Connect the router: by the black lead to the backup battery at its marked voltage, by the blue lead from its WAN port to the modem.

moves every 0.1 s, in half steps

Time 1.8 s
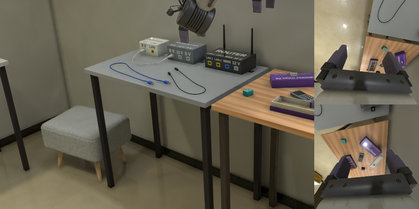C524 R609605719500600500569500572094e675586678 L527617667500600500569500572094e525576585

hold
E509500
E533501
E566503
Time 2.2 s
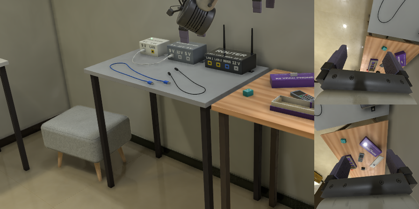C524 R609605719500600500569500572094e675586678 L527617667500600500569500572094e525576585

E599504
E623505
E635506
E633506
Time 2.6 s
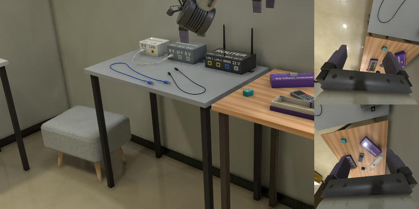C524 R609605719500600500569500572094e675586678 L527617667500600500569500572094e525576585

E616505
E586504
hold
hold
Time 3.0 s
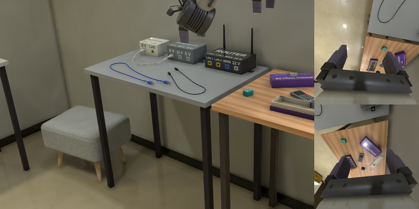C524 R609605719500600500569500572094e675586678 L527617667500600500569500572094e525576585

hold
hold
hold
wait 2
R497500497 L502504491500496500460
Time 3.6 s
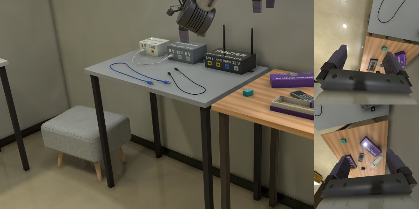C524 R609605719500600500569500572094e675586678 L527617667500600500569500572094e525576585

R494502493 L507510478500492500460
R490504484 L512520458500486500460
R486506479 L518530440500480500500
R483508473 L522536422500476500460
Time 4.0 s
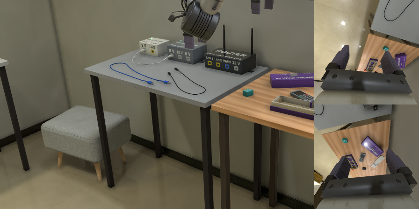C524 R607606716500600500569500572094e674587677 L530622656500600500560500580079e528578577

R480508470 L526540413500474500460
R480508468 L525542411500474500460
R480508468 L527544411500474500467
R480508470 L527542411500474500500
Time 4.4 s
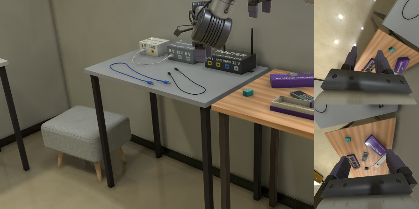C524 R602608709500600500569500572094e671588673 L536631637500600500543500590043e534580558

R480508470 L527542411500474500500
R478508470 L525542411500474500500
R478508468 L525542411500476500500e526484421
R480508468 L525542411500476500500
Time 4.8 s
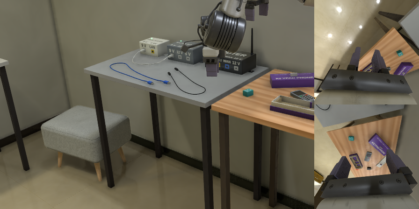C524 R598610702500600500569500572094e668589670 L541640618500600500525500597032e541578540

R480508468 L525542409500474500500
R480508470 L527542411500474498500
R480508470 L525542411500474500500
R481512466 L525542411500474500500
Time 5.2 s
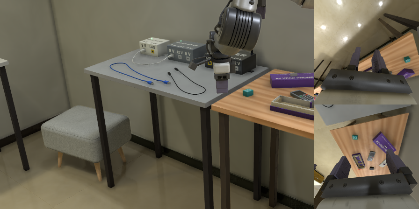C524 R593611696500600500569500572094e666590666 L547649599500600500505500600032e549573524

R486518458 L527542409498474500500
R493526446 L527542411500474500500e531470449
R500532440 L526540413500476500500
R503536439 L523536420500476500500
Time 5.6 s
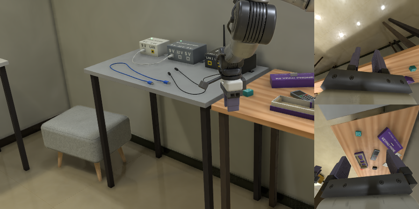C524 R592618684500600500569500572094e667590659 L552658579500600500487500599032e556567513

R505536445 L522532431500478500500
R504526460 L515522453500482500500
R502516475 L507514471500488500500
R500506490 L501506489
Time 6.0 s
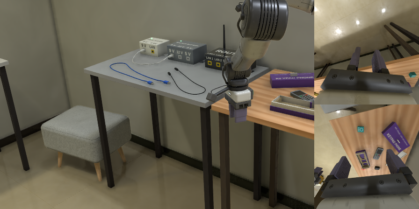C524 R593623676500600500569500572094e670590653 L555663570500600500475500597032e561564508

hold
hold
hold
L500500500 B501500498
B503500494
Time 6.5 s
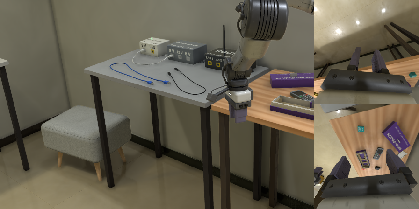C524 R593623676500600500570500572094e670590652 L555663570500600500475500597032e561564508

B505500487
B508500480
B512500473
B515501466
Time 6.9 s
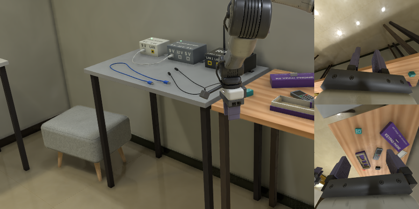C524 R595623681500600500574500567094e670590652 L550663578500600500482500598032e553564514

B518501460
B522502454
B525503448
B528504442
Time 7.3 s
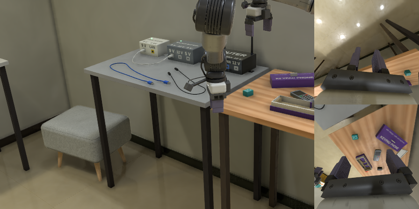C524 R597623689500600500582500558094e669590651 L540663592500600500494500600032e534564530

B531506437
B534508433
B536511429
B538514425
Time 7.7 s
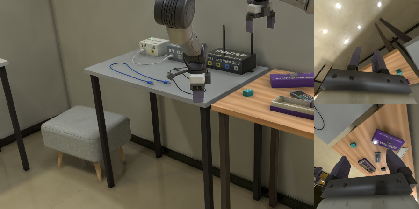C524 R602623703500600500593500537094e664590650 L524663621500600500517500599032e508564558

B540516422
B541520420
R501500501 B541524418
B541526416
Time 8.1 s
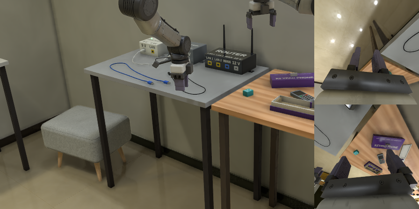C524 R605623714499600500599501514094e654590648 L510663653500600500540500592032e480564595

B541529415
B538532415
B536535415
B533536416
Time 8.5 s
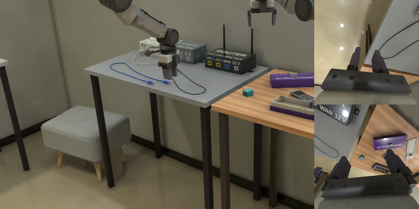C524 R607623721500600500600500492094e638590646 L501663683500600500560500580032e457564640

B530537417
B526537419
B523537422
B520536425
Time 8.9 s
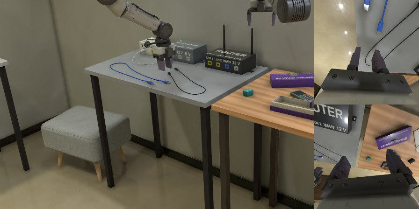C524 R608623725500600500594500465094e620590644 L496663717500600500579500561032e442564682

B516535429
B513533433
B510531437
B508528442
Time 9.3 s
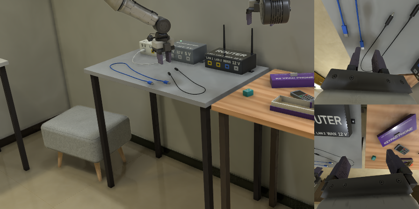C524 R607623724500600500585500447094e602590643 L495663739500600500590500544032e436564716

B506524447
B504521453
B503518459
B502516466
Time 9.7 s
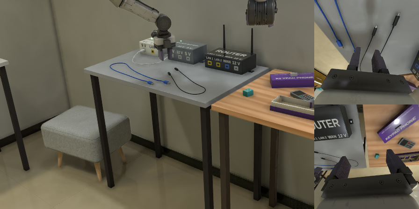C524 R606623722500600500577500436094e589590643 L497663752500600500595500532032e436564739

B501513472
B500509479
B500506486
B500503493
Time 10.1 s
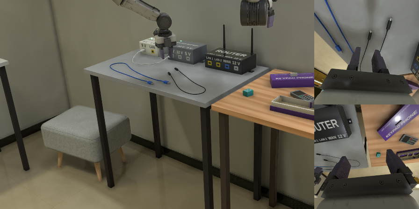C524 R605623720500600500573500432094e583590642 L499663756500600500596500526032e436564749

hold
hold
hold
hold
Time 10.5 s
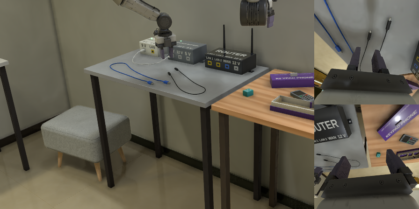C524 R605623720500600500573500432094e583590642 L499663756500600500596500526032e436564749

hold
hold
L500506500
L500514500
L502526501
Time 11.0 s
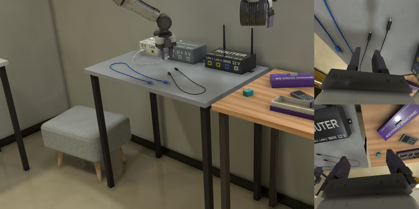C524 R605623720500600500573500432094e583590642 L498664756500600500596500526032e437564749

L504536501500502500500
L506546501
L504552501
L504554501500502500500
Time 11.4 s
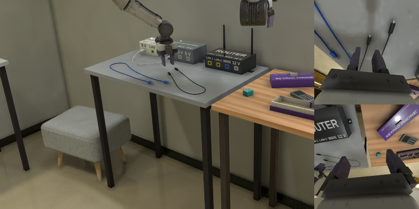C524 R605623720500600500573500432094e583590642 L499674757500600500597500525032e442569747

L504554501
L504548501
L502540501500500500468
L502528501
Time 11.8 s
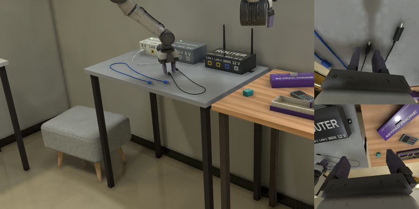C524 R605623720500600500573500432094e583590642 L500684757500600500597500525032e449575746

L502518500
L500508500
hold
hold
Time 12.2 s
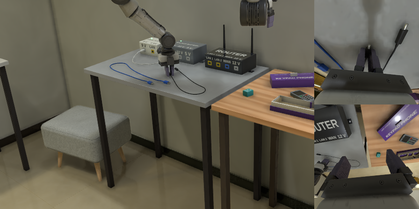C524 R605623720500600500573500432094e583590642 L501687757500600500597500525012e451576746

L500500500
hold
hold
L500494500
L500488500500502500500
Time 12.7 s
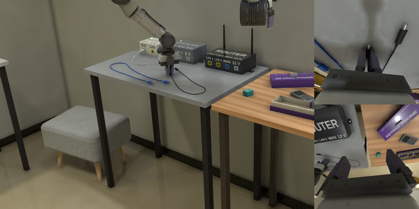C524 R605623720500600500573500432094e583590642 L500686757500600500597500525009e451576746

L500478500500508500500e485488514
L500470502500514500500e481484523
L501464512500526500500
L504466526500538500500
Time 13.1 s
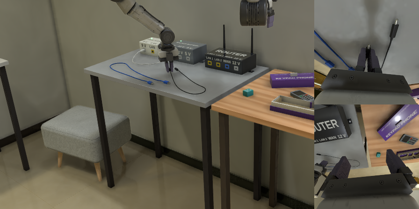C524 R605623720500600500573500432094e583590642 L501680758500600500599500513009e447572750

L508474552500544500500
L513486575500546500500
L516494595500546500500
L516500605500546500500
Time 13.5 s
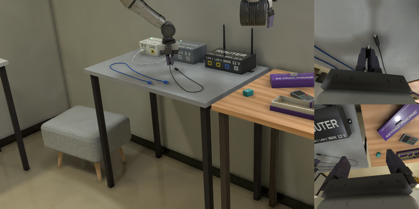C524 R605623720500600500573500432094e583590642 L503676772500600500598500480009e449569765

L515504601500546500500
L517506589500548500500
L517508566500548500500
L517510547500544500500
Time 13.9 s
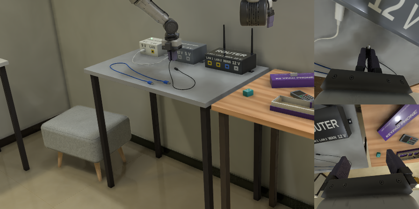C524 R605623720500600500573500432094e583590642 L506677790500600500587500451009e457568779

L515512527500536500500
L512512516500526500500
L508510508500514500500
L505506505500506500500
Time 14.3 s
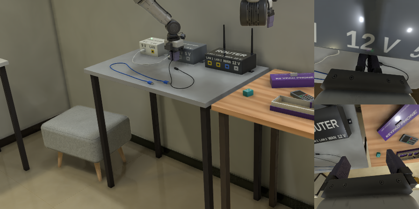C524 R605623720500600500573500432094e583590642 L509680796500600500572500431009e461569782

hold
hold
L500500500
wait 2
L499500504
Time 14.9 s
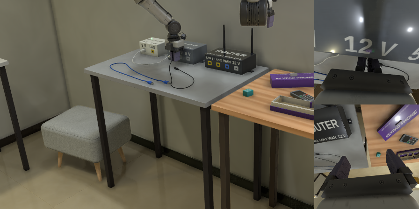C524 R605623720500600500573500432094e583590642 L510680796500600500572500430009e462569782

L498500509
L499500513500498500500
L501500512
L504500509
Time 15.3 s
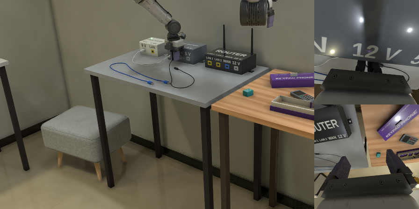C524 R605623720500600500573500432094e583590642 L509680798500600500572500431009e463569783

L506500509
L506500509
L509500510
L511500512502500500500
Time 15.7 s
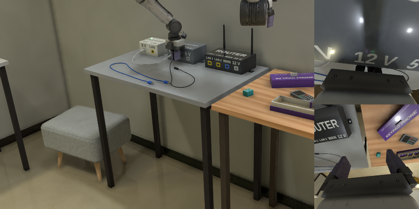C524 R605623720500600500573500432094e583590642 L511680800500600500572500431009e464569784

L513498513
L516496517503500497500
L521496522
L525494527505500495500
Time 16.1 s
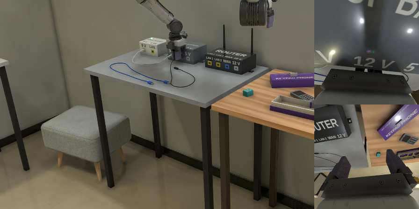C524 R605623720500600500573500432094e583590642 L512680801500600500572500431009e465570784

L527494529
hold
hold
hold
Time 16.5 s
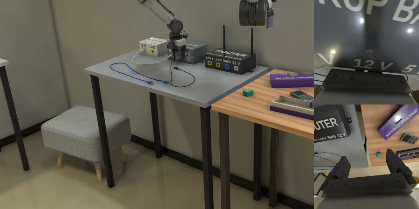C524 R604623719500600500573500432094e583590642 L512680802500600500572500431009e466570784

L520496522
L514496515503500497500
L508498508501500498500
L502500501500500500500
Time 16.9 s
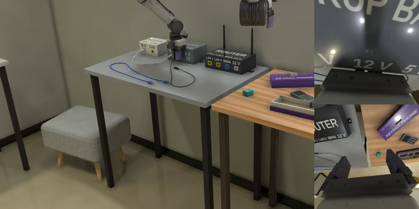C524 R605623720500600500573500432094e583590642 L512680802500600500572500431009e466570784

L500500498
L497502497
L497502495
hold
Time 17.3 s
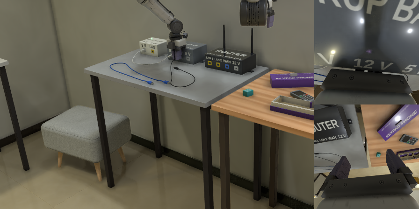C524 R605623720500600500573500432094e583590642 L512680802500600500572501431009e465570784

L497500495498500500500
hold
hold
L497500497500500500523e501496506
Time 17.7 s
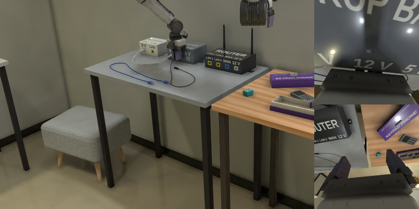C524 R605623720500600500573500432094e583590642 L512680802500600500572500431009e465570784

L498500499
hold
L500500498
L500500500
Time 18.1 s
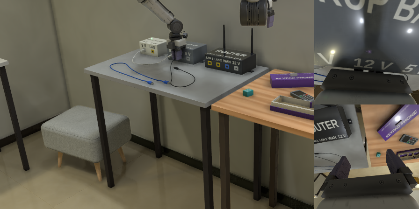C524 R605623720500600500573500432094e583589642 L512680802500600500572500431017e465569785

hold
L500496500
L497490497
L492482494500498500500
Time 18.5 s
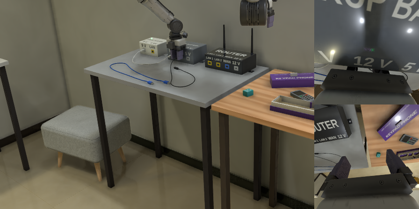C524 R605623720500600500573500432094e583589642 L512679801500600500572500431032e465569785

L489476490500492500500
L488474482500474500500
L490476476500456500500
L494484466500440500500
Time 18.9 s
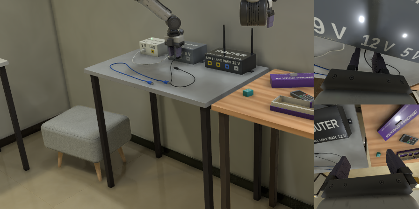C524 R605623720500600500573500432094e583589642 L510674798500600500584500445032e458566783

L499492461500428500500
L501500452500424500500
L504504448500424500500
L504506448500424500500e488522441
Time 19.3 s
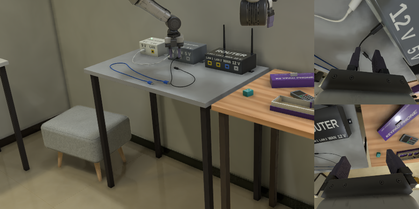C524 R605623720500600500573500432094e583589642 L510673790500600500599500490032e454570772

L504506448500424500500e492522438
L504506454500426500500e493522434
L503506458500430500500e497520435
L501504471500448500500
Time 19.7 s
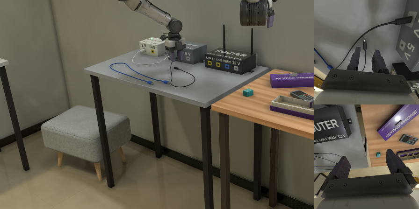C524 R605623720500600500573500432094e583590642 L510675779500600500590500544032e453574759

L502502483500468500500
L503500493500484500500
hold
hold
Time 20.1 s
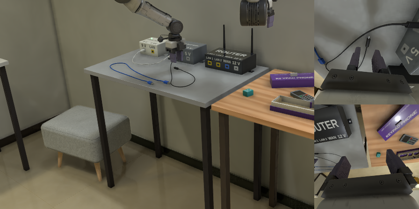C524 R605623720500600500573500432094e583590642 L511675776500600500578500563032e453575754

hold
L500506500
L500514500
L502524500
L502534501
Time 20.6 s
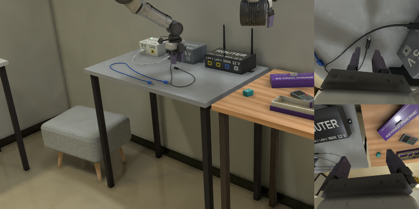C524 R605623720500600500573500432094e583590642 L511678776500600499578501562032e455577754

L502538501502502500500
L500538500501502498467
L500528500
L500516502
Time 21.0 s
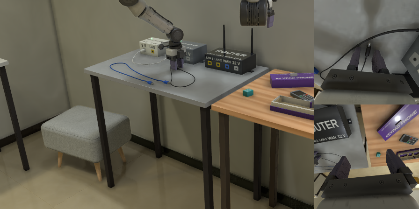C524 R605623720500600500573500432094e583590642 L511685776501600500579499562032e460579753

hold
hold
L500500500
hold
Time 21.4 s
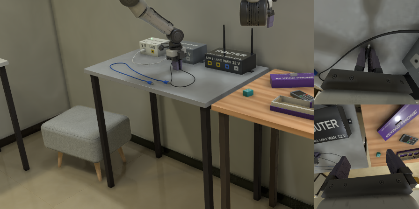C524 R605623720500600500573500432094e583590642 L511686776501600500579499562010e460580753

hold
hold
L500496500
L500490500
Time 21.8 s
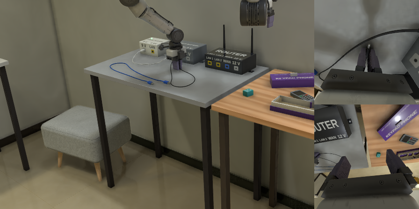C524 R605623720500600500573500432094e583590642 L511686776501600500579499562009e460580753

L498478500500504500500
L500468500500510500500
L507464494500520500500
L518466488500530500500e485486522
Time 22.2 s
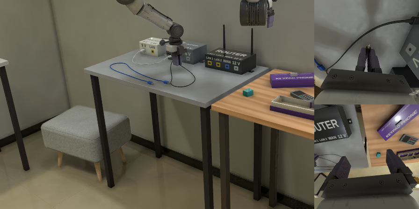C524 R605623720500600500573500432094e583590642 L512679775501600500585499553009e456577754

L533474474500534500500
L547484464500534500500
L561494453500534500500
L568500447500536500500
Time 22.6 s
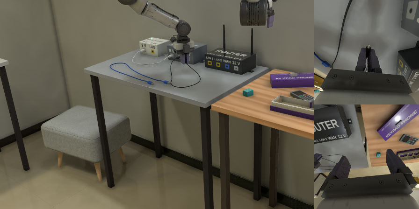C524 R605623720500600500573500432094e583590642 L523676767501600500596499529009e458578756

L572500446500536500500
L572500446500534500500e551522496
L572500446500534500500
L570500447500536500500
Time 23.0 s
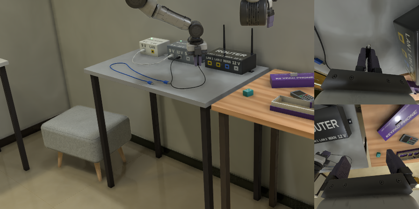C524 R605623720500600500573500432094e583589642 L538676755501600500600499503009e469583754

L569502445498536500500
L570502447500534500500
L570500447500534500500
L569500445500536500500e566516491
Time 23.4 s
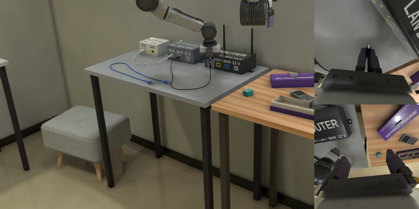C524 R605623720500600500573500432094e583589642 L553676743500600500597500477009e482587751

L570500447500536500500e568514492
L570500449500534500500e569510488
L565502454500534500500
L559504462500536500500
